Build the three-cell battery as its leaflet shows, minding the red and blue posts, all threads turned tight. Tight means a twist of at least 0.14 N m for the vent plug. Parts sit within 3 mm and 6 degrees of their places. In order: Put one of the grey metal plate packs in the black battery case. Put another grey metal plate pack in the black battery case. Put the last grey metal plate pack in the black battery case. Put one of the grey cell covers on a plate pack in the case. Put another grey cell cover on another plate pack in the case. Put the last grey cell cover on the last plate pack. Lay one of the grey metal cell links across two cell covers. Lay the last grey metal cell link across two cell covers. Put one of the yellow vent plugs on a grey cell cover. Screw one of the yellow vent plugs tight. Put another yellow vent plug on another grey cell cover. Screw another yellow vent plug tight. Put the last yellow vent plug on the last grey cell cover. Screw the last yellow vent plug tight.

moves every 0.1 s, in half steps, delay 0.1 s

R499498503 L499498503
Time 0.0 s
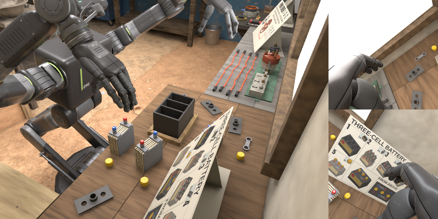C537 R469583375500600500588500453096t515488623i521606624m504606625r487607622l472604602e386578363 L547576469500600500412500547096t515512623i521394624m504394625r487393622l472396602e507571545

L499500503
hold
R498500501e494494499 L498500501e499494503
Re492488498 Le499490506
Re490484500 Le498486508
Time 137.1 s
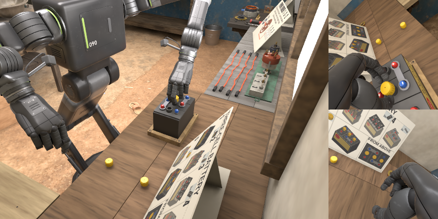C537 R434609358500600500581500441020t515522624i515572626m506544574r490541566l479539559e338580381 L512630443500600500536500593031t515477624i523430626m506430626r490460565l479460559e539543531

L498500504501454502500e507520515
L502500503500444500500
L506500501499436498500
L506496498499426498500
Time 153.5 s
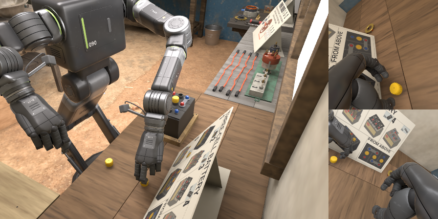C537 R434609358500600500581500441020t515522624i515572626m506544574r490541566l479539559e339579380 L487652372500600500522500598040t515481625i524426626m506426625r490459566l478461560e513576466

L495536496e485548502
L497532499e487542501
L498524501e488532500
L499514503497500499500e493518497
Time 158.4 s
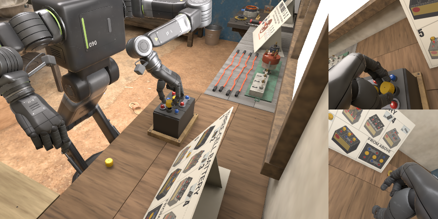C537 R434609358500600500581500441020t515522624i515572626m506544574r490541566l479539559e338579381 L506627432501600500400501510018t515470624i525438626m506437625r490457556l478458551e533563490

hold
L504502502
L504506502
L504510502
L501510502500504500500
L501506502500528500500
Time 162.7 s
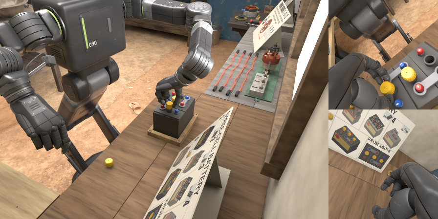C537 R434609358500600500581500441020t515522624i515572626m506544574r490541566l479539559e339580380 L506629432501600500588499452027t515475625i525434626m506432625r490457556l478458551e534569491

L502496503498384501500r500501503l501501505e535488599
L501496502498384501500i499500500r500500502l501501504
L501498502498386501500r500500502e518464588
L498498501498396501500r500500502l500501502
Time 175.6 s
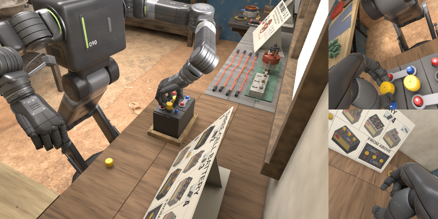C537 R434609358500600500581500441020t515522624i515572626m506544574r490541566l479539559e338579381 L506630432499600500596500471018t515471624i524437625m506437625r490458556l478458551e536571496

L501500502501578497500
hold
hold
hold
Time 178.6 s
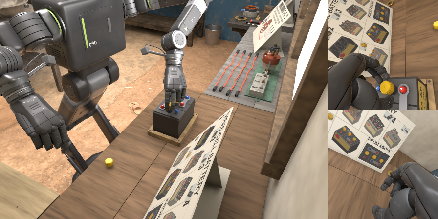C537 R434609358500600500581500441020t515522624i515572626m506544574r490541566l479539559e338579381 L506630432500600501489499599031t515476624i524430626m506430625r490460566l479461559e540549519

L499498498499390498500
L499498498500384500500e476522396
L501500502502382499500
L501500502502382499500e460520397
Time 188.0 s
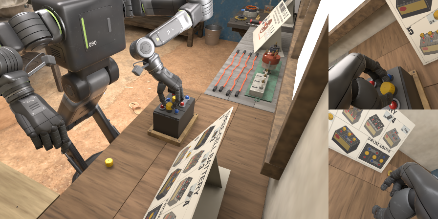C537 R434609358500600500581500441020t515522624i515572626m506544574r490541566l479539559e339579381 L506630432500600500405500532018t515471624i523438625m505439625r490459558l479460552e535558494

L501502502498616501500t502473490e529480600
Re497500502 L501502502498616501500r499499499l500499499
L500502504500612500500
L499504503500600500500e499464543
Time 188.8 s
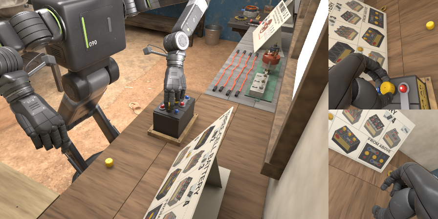C537 R434609358500600500581500441020t515522624i515572626m506544574r490541566l479539559e338579381 L506630432500600501509499600017t515471624i523438625m505439625r490458556l478458551e539544518

L503502501500540500500e497496492
L503502501500544500500e519550519
L501502502500552500500e530596528
L502502503498558501500
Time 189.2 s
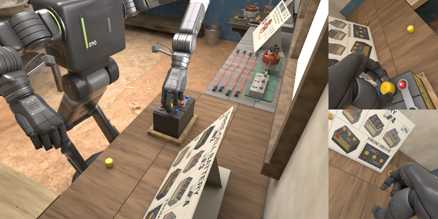C537 R434609358500600500581500441020t515522624i515572626m506544574r490541566l479539559e338579381 L506630432501600501537499593018t516471624i523438625m505439625r490458556l478458551e538543517

L502502503499562503500t501473490m500512495r500499500
L502502503501574502500
L501502502500594500500e498560452
L501502502500610500500
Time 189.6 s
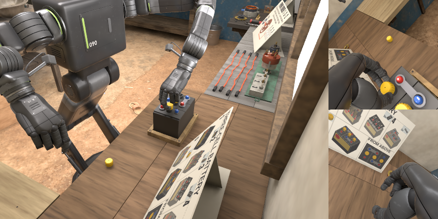C537 R434608358500600500581500441020t515522624i515572626m506544574r490541566l479539559e338580381 L506630432500600500573499568018t515471624i523438625m505439625r490457556l478458551e542560519

L501502502501616502500e480534409
L501502502501618502500
L501502502500618500500e463508393
L501502502500618500500
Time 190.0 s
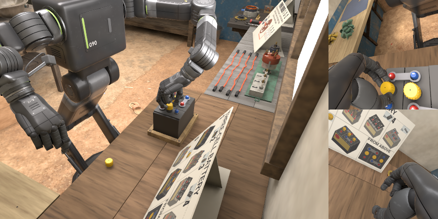C537 R434609358500600500581500441020t515522624i515572626m506544574r490541566l479539559e338580381 L506630432500600500600500498017t516471624i523438625m505439625r490457556l478458551e539568503

L501502502502618499500t497473490i498515495e452494407
L500502504502594499500
L503502505502550499500t492474490i499517494m501510495
L504502507502516499500
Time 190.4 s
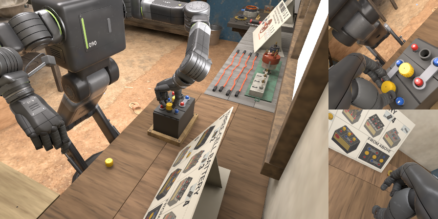C537 R434609358500600500581500441020t515522624i515572626m506544574r490541566l479539559e339580380 L505630431500600499571500430016t522470624i523436626m505441625r490457556l478458551e531568486

Lt488474490
hold
Lt495481494i497512496m500506497
Lt496493498i499504499m500502499
Lt500501500i500499500m500499500
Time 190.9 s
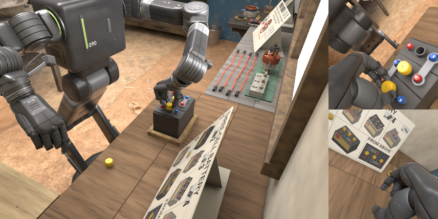C537 R434609358500600500581500441020t515522624i515572626m506544574r490541566l479539559e339579380 L505630432499600499567500426016t523470624i525437626m505441625r490457556l478458551e530568484

hold
Lt499502500i500498500m500498500
Lt499502500i500498500m500497500
Lt498505500i500494500m500492500r500501501l500501501
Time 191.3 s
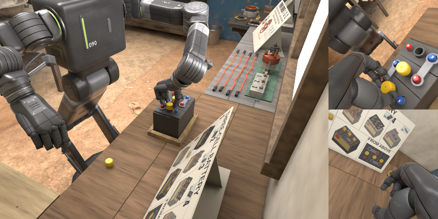C537 R434609358500600500581500441020t515522624i515572626m506544574r490541566l479539559e339579380 L506631432500600500566500425020t524472624i525435626m505440625r490457556l478458551e530568484

Lt495507500i500494499m501488500r500502504
Lt494504500l501502505
Lt494501500i499498500m501496501r500501507l501501503
L500494500t496502500i499497500m501498500l501501505
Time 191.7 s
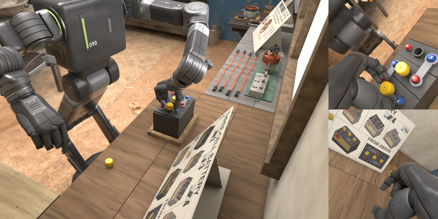C537 R434609358500600500581500441020t515522624i515572626m506544574r490541566l479539559e339580380 L506631432500600500566500425034t519478624i525429625m505428625r490459559l478459553e530568484

L500478500t498503500m501498500r500500504l500501504
L496462498500498500500i500498500r500500502l500501504
L479460485500482500500r500500502
L455468467500464500500l501500501e490484488
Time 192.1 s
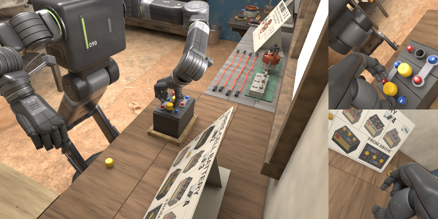C537 R434609358500600500581500441020t515522624i515572626m506544574r490541566l479539559e339580381 L506627432500600500566500425039t516480624i524426625m506426625r490460565l478461558e530566484

L433482448500444500500e484494475
L419492436500434500500e482498476
L413498430500428500500e482506476
L410500430497426499500e484502479
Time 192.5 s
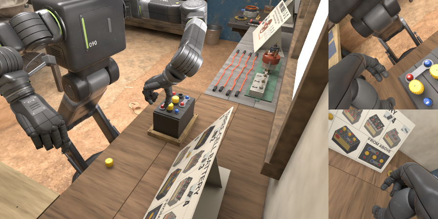C537 R434609358500600500581500441020t515522624i515572626m506544574r490541566l479539559e339579381 L496623424500600501584500446040t515481624i524426625m506425625r490459566l479461559e527565480

L411510431497422499500e486500483
L412520433498422501500e484502479
L419538436498420501500e484518479
L423552440498420501500e485536484
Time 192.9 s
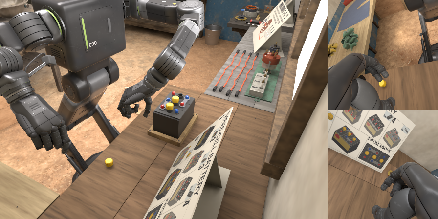C537 R434609358500600500581500441020t515522624i515572626m506544574r490541566l479539559e339580380 L476625408501600501600499502040t515481624i524426625m506425625r490459566l479461559e524565476

L431566447496422500500e483550480
L435578451496426500500e477556479
L447578458496436500500e472558478
L457566466497448499500e470550479
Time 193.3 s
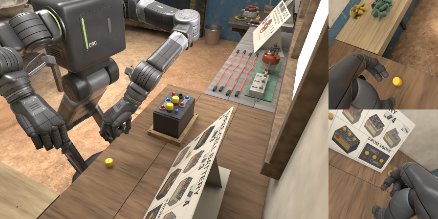C537 R434609358500600500581500441020t515522624i515572626m506544574r490541566l479539559e339580380 L462638396501600502585499553040t515481624i524426625m506425625r490459566l479461559e520573472

L473560480498466501500e475552487
L487550491498484501500e485552498
L499526498497494499500e492534503
hold
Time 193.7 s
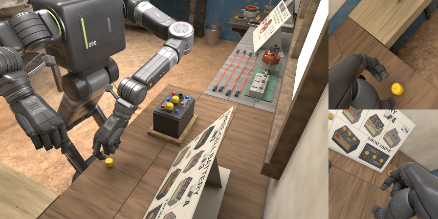C537 R434609358500600500581500441020t515522624i515572626m506544574r490541566l479539559e339579380 L455650391500600501568500573040t515481624i524426625m506425625r490459566l479461559e516583470

L502500503
hold
hold
hold
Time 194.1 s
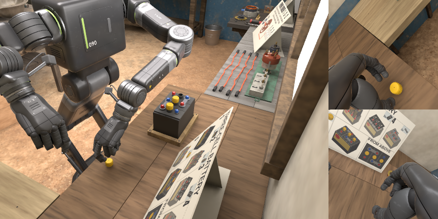C537 R434609358500600500581500441020t515522624i515572626m506544574r490541566l479539559e339579380 L455652391500600500568500574040t515481624i524426625m506425625r490459566l479461559e515585470

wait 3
L498510501
L494522499e487530499
L492532498e482548502
L493534500e482552505
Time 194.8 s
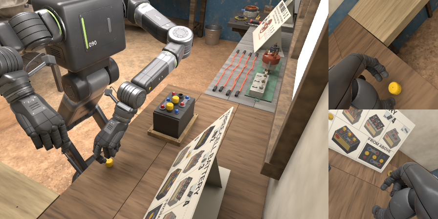C537 R434609358500600500581500441020t515522624i515572626m506544574r490541566l479539559e339579380 L455654391500600500568500574040t515481624i524426625m506425625r490459566l479461559e515588470

L497530499e484544505
L499524503e487534506
L501512502
hold
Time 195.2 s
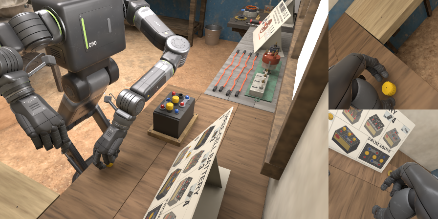C537 R434609358500600500581500441020t515522624i515572626m506544574r490541566l479539559e339579380 L454660390500600500568500573040t515481624i524426625m506425625r490459566l479461559e512597472

hold
Lt500498500i500502500m500502500
Lt500495500i500505500m500504500
Lm500504500
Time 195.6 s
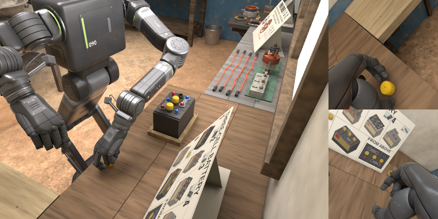C537 R434609358500600500581500441020t515522624i515572626m506544574r490541566l479539559e339579380 L454661390500600500568500574040t516481624i524426625m506426625r490459566l479461559e512597472

Lt499496500i500504500m500504500
Lt499497500i500504500m500504500
Lt500497500i500504500m500504500
Lt500497500i500504500m500504500
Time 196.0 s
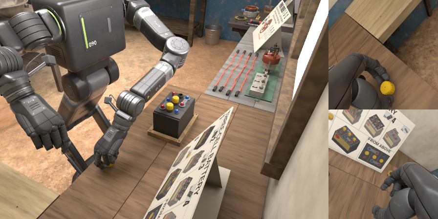C537 R434609358500600500581500441020t515522624i515572626m506544574r490541566l479539559e339579380 L454661391500600500568500574028t515475624i524433625m506432625r490459566l479461559e512597472

Lt500496500i500504500m500504500
Li500504500m500504500
Lt500501500i499500500m500504500
Lt500497499i499501499m500501499
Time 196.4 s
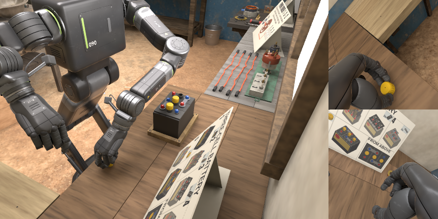C537 R434609358500600500581500441020t515522624i515572626m506544574r490541566l479539559e339579380 L454661390500600500568500574022t515473624i524436626m506436625r490459566l479461559e512597472

Lt501489498i499504499m500503499r500500498l500500498
Lt501484496i499507498m500504498r500500497
Lt501488497i499506498r500500497l501500497
Lt501489497i499508498m499506498r500500497
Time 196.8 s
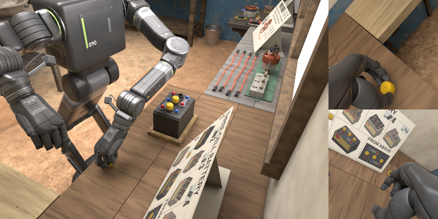C537 R434609358500600500581500441020t515522624i515572626m506544574r490541566l479539559e339579380 L454661391500600500568500574019t515470624i524436625m506436625r490460564l479461558e512597472

Lr500500497l501499497
Lt501488497r500500497
Lm500506498r500500497l500500498
Lt501487497r500499497l500500498
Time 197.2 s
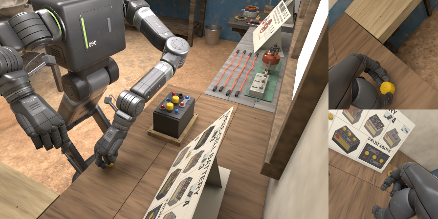C537 R434609358500600500581500441020t515522624i515572626m506544574r490541566l479539559e339579380 L454661391500600500568500574019t515471624i524437625m506437625r490460561l479460554e512597472

Lt501486496l500500498
L501492502i499508498r500499497l500499498
L501480502e501502502
L505460504498494501500r500499498l500499499
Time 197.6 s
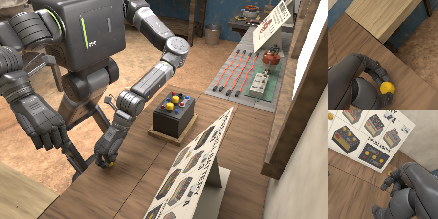C537 R434609358500600500581500441020t515522624i515572626m506544574r490541566l479539559e339579380 L454660391500600500568500574019t515471624i524437625m506437625r490459557l479460552e512597472

L509444511500486500500t502485495m500507497l500499499
L520428520500470500500
L532416532500452500500t502484495i498509497r499499499l500499500
L540406541500440500500
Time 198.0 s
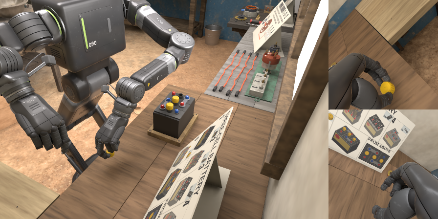C537 R434609358500600500581500441020t515522624i515572626m506544574r490541566l479539559e339579380 L456649393500600500556500583019t515470624i524437626m506437625r490458556l478459551e516593474

L542400544500434500500
L547402548500430500500
L553410554501428502500
L562424563501426502500
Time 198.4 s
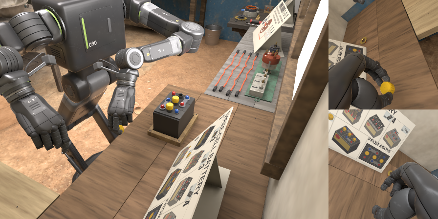C537 R434609358500600500581500441020t515522624i515572626m506544574r490541566l479539559e339579380 L465629402500600499514501599019t515470624i523437625m506437625r489457556l478458551e525585481

L571444573502424499500e528468532
L580466580502424499500e526476538
L584482584503428501500
L585494585503430501500
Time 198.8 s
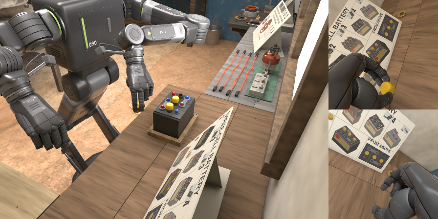C537 R434609358500600500581500441020t515522624i515572626m506544574r490541566l479539559e339579380 L480619416500600498462501593019t515470624i523437625m506437625r489457556l478458551e532580489

L585500588504432500500e522498550
L585502588504432500500e526468552
L585502585503432498500e525442550
L585502585502432499500e523426554
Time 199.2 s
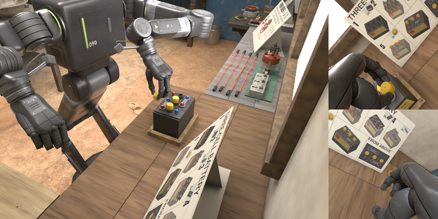C537 R434609358500600500581500441020t515522624i515572626m506544574r490541566l479539559e338579381 L494619431500600499428501570019t515470624i523437625m506437625r489457556l478458551e537578501

L584502586503432501500e517424556
L582508583503434501500e510432553
Re500504500 L570516572503440501500e505446542
L552530552503454501500e503460524
